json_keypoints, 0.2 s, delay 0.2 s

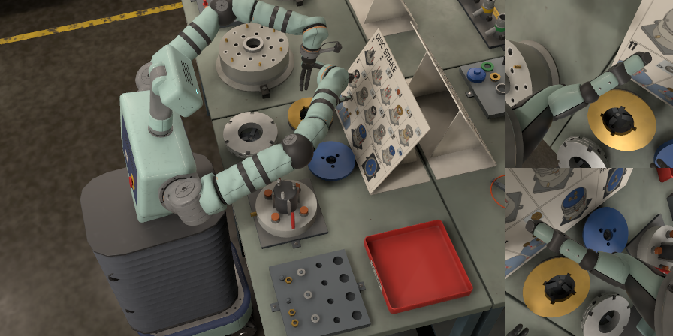R 553 49 987, -13 71 -69, -17 -70 -69, 76, tips 101 3 42, 18 92 103, 3 92 105. L 564 157 983, -28 -67 -69, 1 -72 69, 76, tips 101 -4 42, 18 -92 103, 3 -92 105. Base. Camera 66 -1219 2545, 12 58 -80, 95 -29 -7
{"right": {"points": [567.7, -36.5, 1070.1, 560.7, 82.5, 1020.1, 544.4, 14.9, 953.8], "thumb": [100.9, 3.3, 42.4], "index": [18.5, 91.8, 103.2], "middle": [3.4, 92.1, 105.3]}, "left": {"points": [597.7, 237.5, 1066.1, 564.9, 122.8, 1016.6, 563.8, 191.8, 950.1], "thumb": [100.9, -3.5, 42.3], "index": [17.9, -91.6, 103.1], "middle": [3.4, -92.4, 105.3]}, "base": [0.0, 0.0, 0.000]}

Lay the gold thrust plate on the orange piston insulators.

{"right": {"points": [567.6, -37.1, 1066.6, 560.6, 82.0, 1016.7, 544.5, 14.0, 950.1], "thumb": [100.4, 3.1, 43.0], "index": [18.5, 92.0, 103.2], "middle": [3.4, 92.3, 105.3]}, "left": {"points": [597.7, 237.6, 1066.0, 564.9, 122.8, 1016.5, 563.8, 192.0, 949.9], "thumb": [101.0, -3.7, 42.1], "index": [17.8, -92.1, 103.2], "middle": [3.4, -92.6, 105.2]}}
